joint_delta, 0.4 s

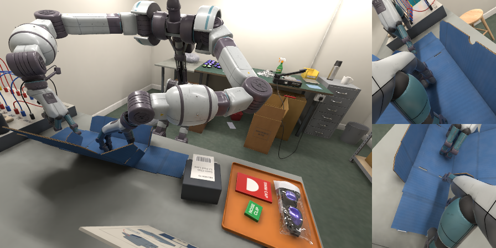R joints 108 51 -99 95 92 -63 -40, 712 -257 65, 1 -39 -92, 14 91 -38, 70, tips 24 26 134, 40 179 117, 8 54 93. L joints 82 39 -72 97 87 -58 -37, 681 35 23, 0 0 -100, -10 99 0, 80, tips 22 -7 153, 30 -108 155, 6 -107 154. Torso joints 472. Base. Camera 1109 436 491, -82 -25 -51, -34 94 9

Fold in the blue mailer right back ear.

R487485504522468573512497t500500500i491496506m500500500 L497497497493498501494485t500496500i500502500m500502500 T499 B500500500
